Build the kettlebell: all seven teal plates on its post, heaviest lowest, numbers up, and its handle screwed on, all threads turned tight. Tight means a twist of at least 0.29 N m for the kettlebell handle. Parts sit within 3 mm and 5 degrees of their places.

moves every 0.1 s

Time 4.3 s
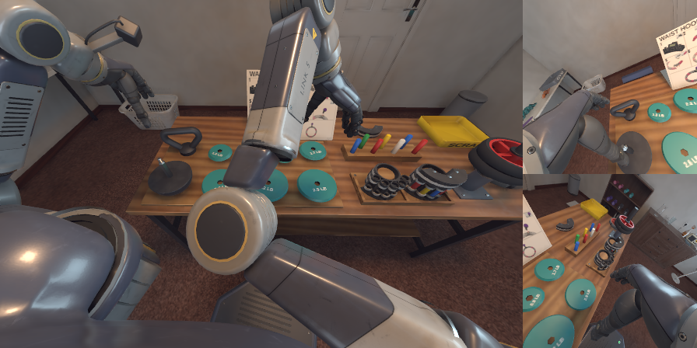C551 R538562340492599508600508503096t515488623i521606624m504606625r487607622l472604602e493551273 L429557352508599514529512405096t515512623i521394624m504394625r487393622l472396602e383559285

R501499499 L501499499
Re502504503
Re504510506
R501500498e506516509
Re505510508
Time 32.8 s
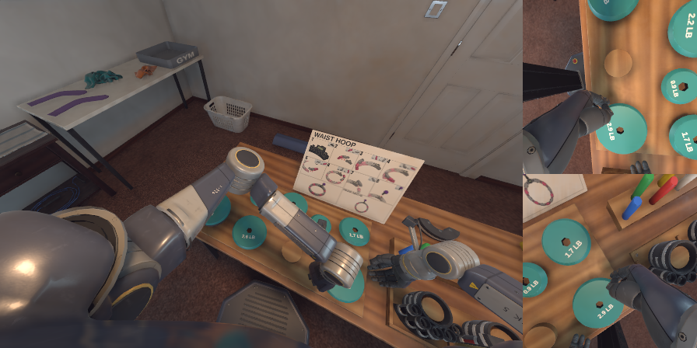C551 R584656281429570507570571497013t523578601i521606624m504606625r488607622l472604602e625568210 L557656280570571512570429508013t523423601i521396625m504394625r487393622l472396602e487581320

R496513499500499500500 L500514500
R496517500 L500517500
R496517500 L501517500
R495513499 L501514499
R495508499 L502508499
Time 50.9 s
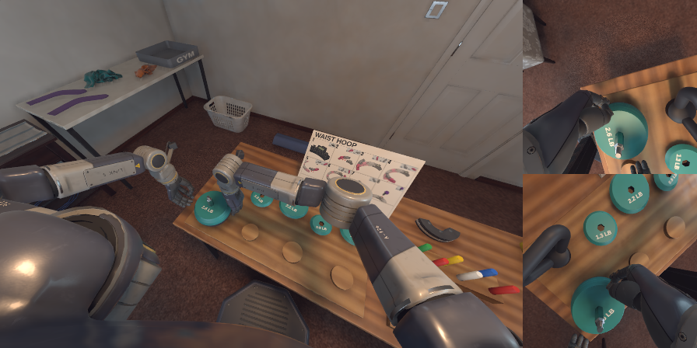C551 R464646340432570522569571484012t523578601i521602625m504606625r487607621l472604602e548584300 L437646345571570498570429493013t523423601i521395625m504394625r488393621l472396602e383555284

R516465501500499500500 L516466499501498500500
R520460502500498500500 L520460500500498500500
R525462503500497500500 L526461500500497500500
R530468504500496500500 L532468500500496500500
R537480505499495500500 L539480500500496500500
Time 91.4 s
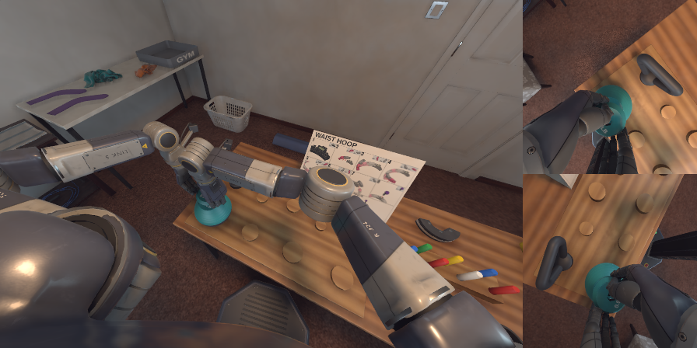C551 R453630341447571547559570461015t523578601i522608624m504608625r487609621l472604602e534576300 L452629342566570474562429466015t523423601i522392623m504393625r487391621l472396602e385552289

R493501501 L495503498
R497499500 L499500498
Ri499498501
R500499499
Rr500498500
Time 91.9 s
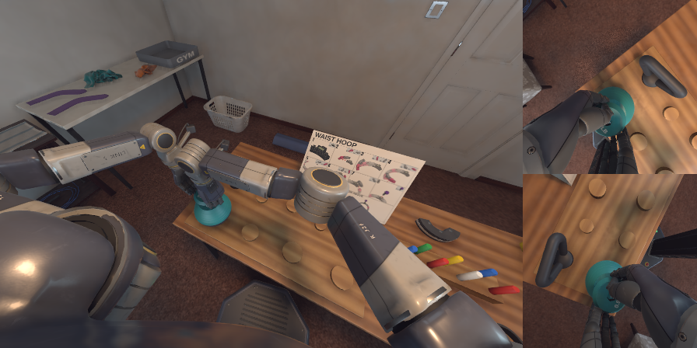C551 R451631341446570547559571461015t523578601i522607624m504608625r488609621l472604602e531576299 L450630342566571474562429465015t523423601i522391623m504393625r487392621l472396602e384553288

L503499497
hold
R502499499501500500500 L503500497501500499500
R502501498 L504502496
R502504498502500499500 L504505496501500498500
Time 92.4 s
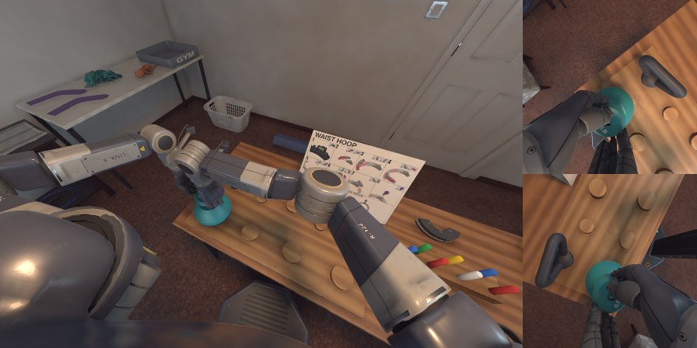C551 R451631341447570547560571462015t523578601i522608623m504608625r488608621l472604602e531576299 L450631342566570475561429465015t523423601i522391623m504393625r487392621l472396602e384553287

R502506498 L503506496502500498500
R502508498501500500500r501498501 L502508497
R502509499 L502509497
R504508499 L502507499498500500500
R506505498499500501500i500497501 L500505501497500501500
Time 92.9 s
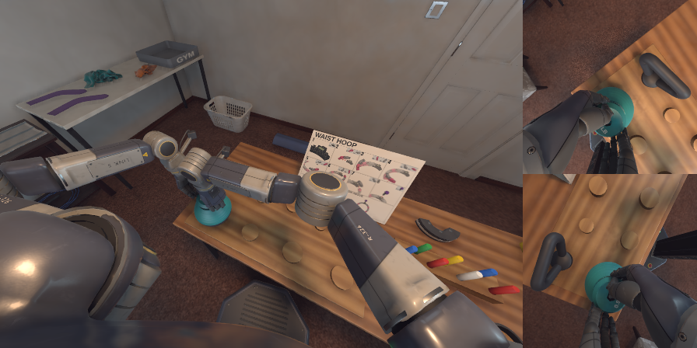C551 R452636341447570548560571463015t523578601i522607624m504608625r488608621l472604602e531578298 L451635342567570475560429464015t523423601i522392623m504393625r487392622l472396602e384556287

R508503498497500502500 L498503502498500502500
R508502497497500502500 L497501502498500502500
R508502496498500501500i499500500r499499500 L496501503498500501500i499500500
R507502495m500501500 L495501503499500501500r501500500
R507500495499500500500 L494501503
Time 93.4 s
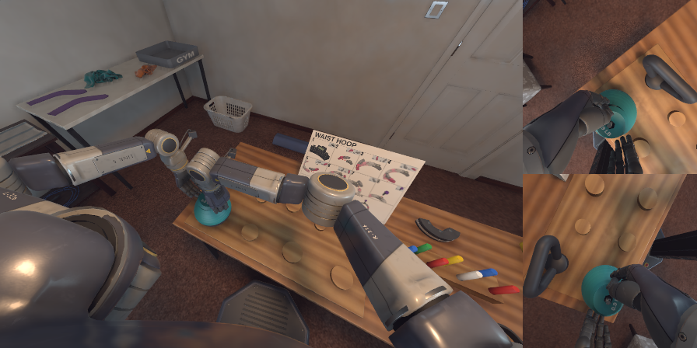C551 R455637340446570546558571460013t523578601i521606624m504606625r487606622l472604602e536580299 L448637344566570473562429467012t523423601i521394624m504396625r487394622l472396602e385557290

R508499495e507505500 L494500503
R507499496 L495499502
R505499497 L496498501
R503499497
hold
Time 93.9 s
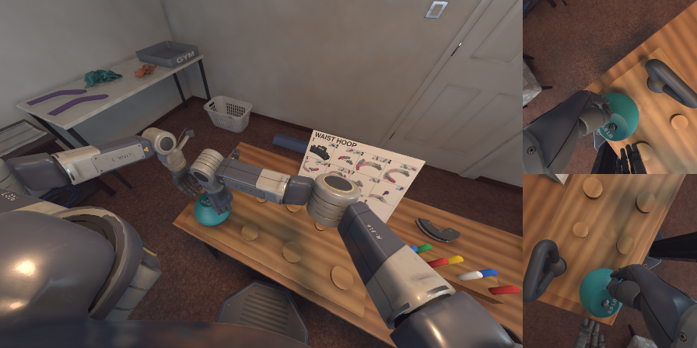C551 R458637338446571545558571460013t523578601i521606624m504606625r487606622l472604602e539582299 L446637346566570473562429467014t523423601i521394624m504394625r488394622l472396602e385557290

hold
L501499499
hold
hold
L502499499
R502499498 L503499498
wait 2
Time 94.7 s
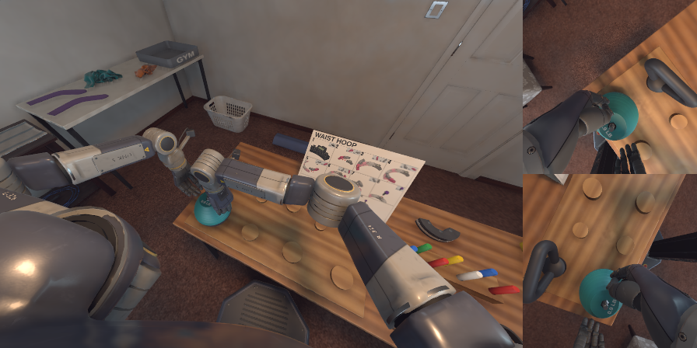C551 R458637338446571545558570460013t523578601i521605624m504606625r487606622l472604602e539582299 L446637346566570473562429467014t523423601i521394624m504394625r488394622l472396602e385557290

R501499499
hold
R502495498 L500495500t498531518i500520501m500521500r500520500l500512506
R504487497 L498488501t493562523l500514507
R509481497501499501500 L498482501499498500500t493563520
R515479496501497502500 L499479502499496501500t495540508
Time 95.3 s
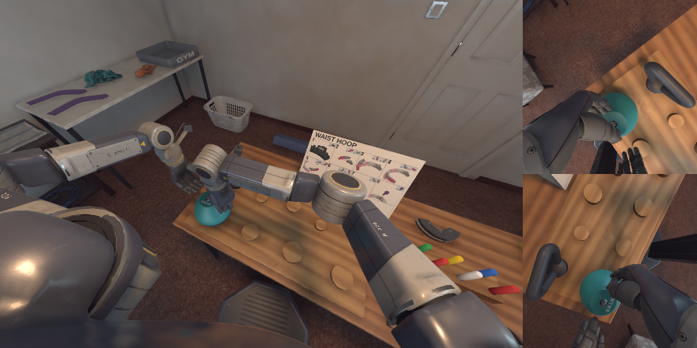C551 R461631337444570545558571461013t523578601i521605624m504606625r487606622l472604602e542580300 L446631347566570474563429469050t517479625i521414625m504414625r488413622l472409609e385554289

R524480496501494504500 L501479505499492502500t498520501l500503501
R532484497502492505500 L503483507499488502500t501509499
R538490498503490506500 L506487507499484502500t498505499l501502500
R542494498503488507500 L508492507499482503500
R544496498503487507500e554516484 L509494508498481504500
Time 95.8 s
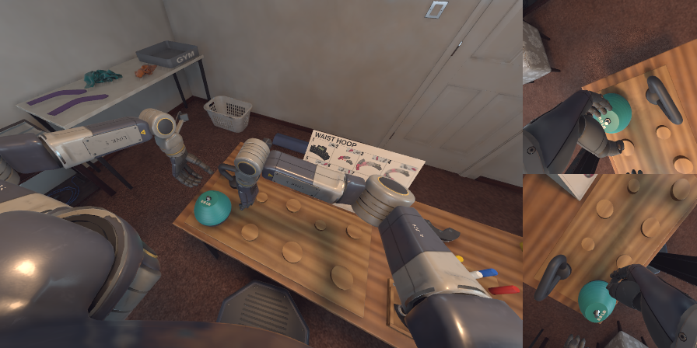C551 R477625336431562538556578473013t523578601i521605624m504606625r487606622l472604602e566583299 L447625351568573488571431486062t515492624i521415625m504414625r488413622l473412609e387548292

R545497498503487507500 L510495508498480503500
R542497498502487507500 L509495508498479503500
R536498498502489506500 L509495508498479503500
R528498499502492505500 L510496509498480503500
R519498499501494503500 L510497509498480504500
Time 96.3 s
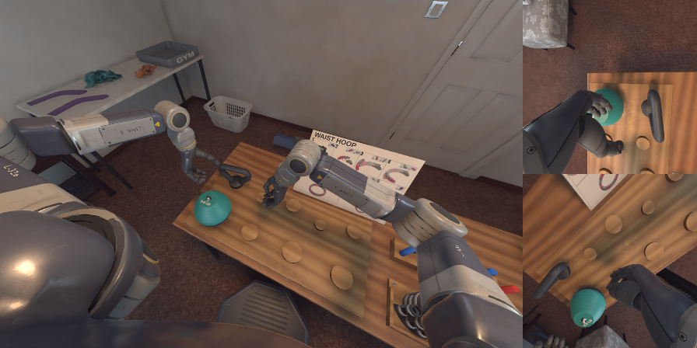C551 R498623336417551523550586489013t523578601i521605624m504606625r487606622l472604602e589590288 L452622358562577513574437522062t515491624i521415625m504414625r488413622l473412609e392544300

R511499499501496502500 L510499509499480504500
R506500499 L511503509499480503500
L511507510498480503500
L512511511498480504500
L513514511499480504500
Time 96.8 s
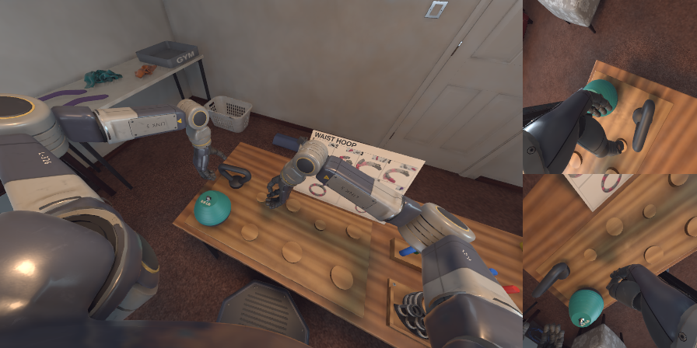C551 R500623335416550521549587491013t523578601i521605624m504606625r487606622l472604602e592591285 L458627365547582532565443551062t515491624i521415625m504414625r488413622l473412609e400543310

R501499499 L513516511499480503500
L513516511498479503500
L513516511498479503500
L512515511499481503500
L510513509499484503500
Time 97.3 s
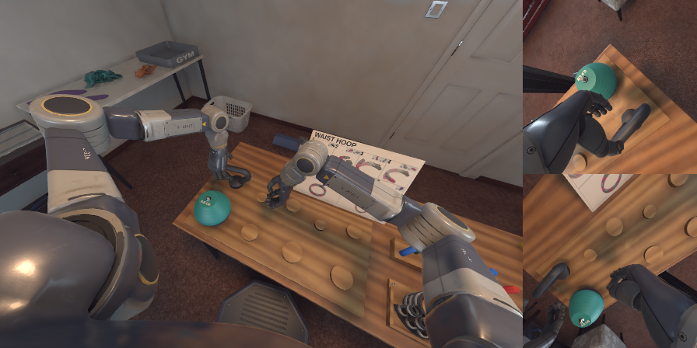C551 R500623335416550521549587491013t523578601i521605624m504606625r487606622l472604602e592590285 L464636372528586544544448574062t515491624i521415625m504414625r488413622l473412609e412549320

L508510507499488502500
L506506504499492501500
L504503501500495501500
L501501500500497501500
hold
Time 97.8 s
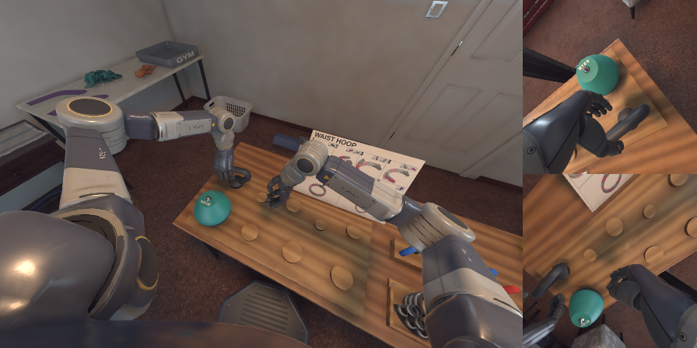C551 R500623335416550521549587491013t523578601i521605624m504606625r487606622l472604602e592590285 L465639375520587545535450579062t515491624i521415625m504414625r488413622l473412609e417552324

L501499499
hold
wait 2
L501505501t500495500i500505500m500505500r500504500l500506500
L503511504
L504515507i500505500m500505500r500505500l500505500
